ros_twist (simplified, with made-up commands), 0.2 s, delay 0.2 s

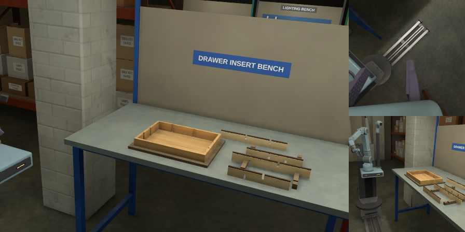R 405 -146 1107, 42 40 -82, 83 -54 17, 72. Base. Camera 1394 -969 1631, -35 87 -35, 92 39 6

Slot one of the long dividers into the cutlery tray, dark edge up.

twist: {linear: {x: 0.000, y: 0.000, z: 0.000}, angular: {x: 0.00, y: 0.00, z: 0.00}}
gripper: {position: 0.072}
cmd_vel: {linear: {x: 0.022, y: 0.000}, angular: {z: 0.04}}
